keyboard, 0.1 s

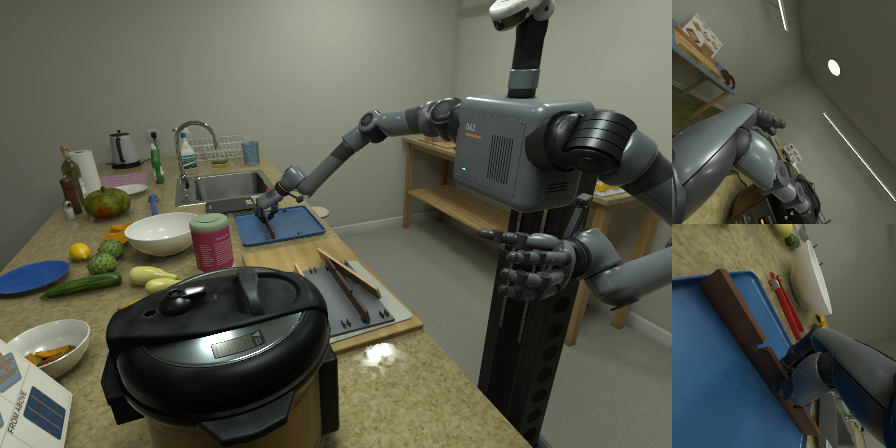R -296 560 1404, -21 90 37, -90 -4 -43, 3, tips 17 37 123, 24 56 124, 6 55 124, -13 40 59. L 228 247 483, -98 -17 7, 6 6 100, 96, tips 17 13 122, 29 -106 123, 6 -107 125, -18 -107 121. Base. Camera 598, -1 39 92, 100 2 0

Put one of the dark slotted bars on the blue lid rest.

R> r8 s1 x3
